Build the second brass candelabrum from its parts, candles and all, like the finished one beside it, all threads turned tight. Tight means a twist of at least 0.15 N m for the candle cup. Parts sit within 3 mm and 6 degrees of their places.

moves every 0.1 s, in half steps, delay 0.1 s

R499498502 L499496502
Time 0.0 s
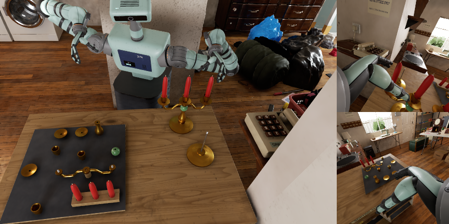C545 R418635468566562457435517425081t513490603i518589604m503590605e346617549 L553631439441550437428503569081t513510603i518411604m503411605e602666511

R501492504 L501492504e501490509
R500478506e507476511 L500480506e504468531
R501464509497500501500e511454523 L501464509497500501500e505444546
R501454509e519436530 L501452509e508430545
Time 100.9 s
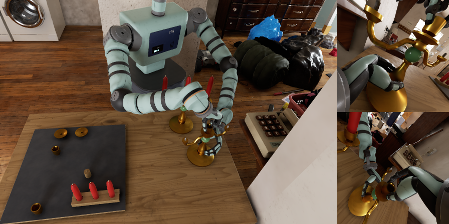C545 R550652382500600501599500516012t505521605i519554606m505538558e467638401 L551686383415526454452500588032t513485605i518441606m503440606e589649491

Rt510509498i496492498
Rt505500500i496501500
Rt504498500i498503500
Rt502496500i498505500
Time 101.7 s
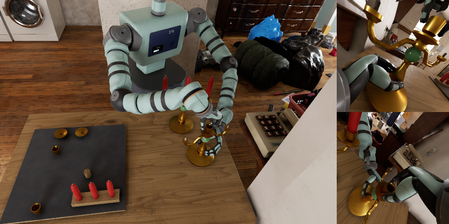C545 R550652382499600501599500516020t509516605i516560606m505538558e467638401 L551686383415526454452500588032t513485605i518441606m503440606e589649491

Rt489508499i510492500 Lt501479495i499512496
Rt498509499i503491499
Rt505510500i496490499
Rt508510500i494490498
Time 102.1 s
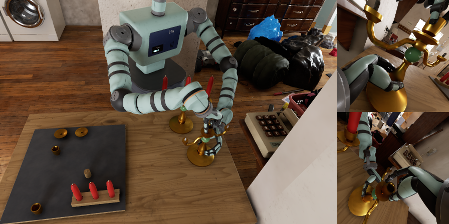C545 R550652382499600501599500516007t497524604i528551605m505538558e467638401 L551686383415526454452500588032t513485605i517441605m503440606e589649491

Rt508505500i495493498
Ri495494498
Rt509504500i494495498
Rt509504499i493495497
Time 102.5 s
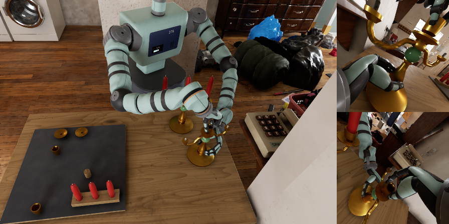C545 R550652382500600501599500516006t500525605i526551606m505538558e467638401 L551686383415526454452500588032t513485605i517441605m503440606e589649491

Rt510504499i492495497
Rt511505498i493494497
Rt511506498i493493497
Rt510508498i495492498
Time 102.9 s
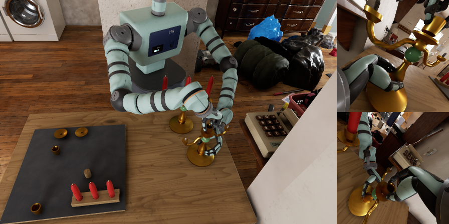C545 R550652382499600501599500516013t506521605i518555605m505538558e467638401 L551686383415526454452500588032t513485605i517441605m503440606e589649491

Rt508509498i497492498
Rt504499500i498502500
Rt502496500i498504500
Rt501495500i499504500
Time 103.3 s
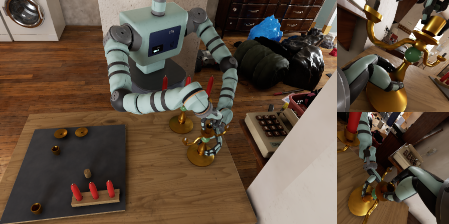C545 R550652382500600501599500516016t513519605i513557605m505538558e467638401 L551686383415526454452500588032t513485605i517441605m503440606e589649491

Rt495497500i504503500
Rt488501500i511499500
Rt483506500i515495500
Rt486508500i513493500
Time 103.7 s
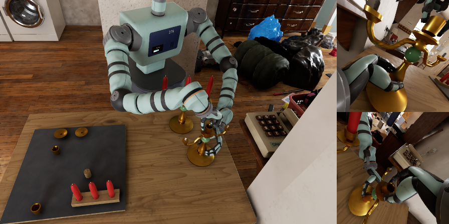C545 R550652382499600501599500516020t506516605i519560606m505538558e467638401 L551686383415526454452500588032t513485605i517441605m503440606e589649491

Rt494509499i506492499
Rt503510500i499490499
Rt507511500i494489498
Rt508506500i494492498
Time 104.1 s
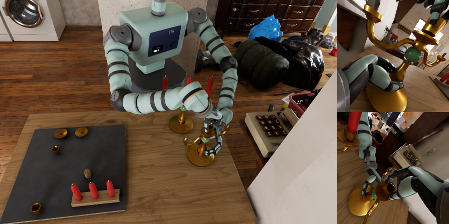C545 R550652382499600501599500516006t498526605i528551605m505538558e467638401 L551686383415526454452500588032t513485605i517441605m503440606e589649491

Rt508505500
Rt508504500i494494498
Rt509504499i494494497
Rt510504499i493495497
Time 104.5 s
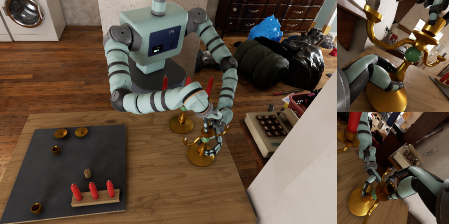C545 R550652382500600501599500516007t501525605i524552606m505538558e467638401 L551686383415526454452500588032t513485605i517441605m503440606e589649491

Rt511505498i493494497
Rt511506498i493494497
Rt510507498i494493498
Rt509508498i496492498
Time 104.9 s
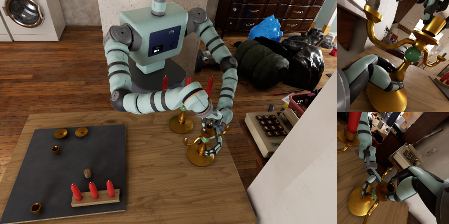C545 R550652382499600501599500516013t508521605i517555605m505538558e467638401 L551686383415526454452500588032t513485605i517441605m503440606e589649491

Rt504499500i497500500
Rt502497500i498503500
Rt502495500i499505500
Rt498496500i502503500
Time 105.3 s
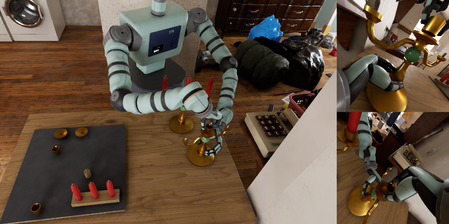C545 R550652382500600501599500516017t513518605i512558606m505538558e467638401 L551686383415526454452500588032t513485605i517441605m503440606e589649491

Rt491499500i508501500
Rt485504500i514496500
Rt484508500i514493500
Rt490509499i508492499
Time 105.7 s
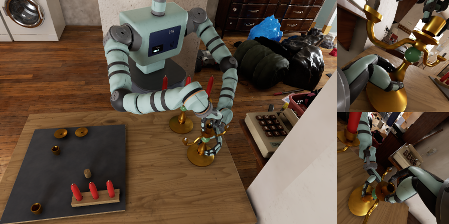C545 R550652382499600501599500516018t503517605i522559606m505538558e467638401 L551686383415526454452500588032t513485605i517441605m503440606e589649491

Rt498510500i501491499
Rt506511500i496490498
Rt508510500i494490498
Rt508505500i495493498
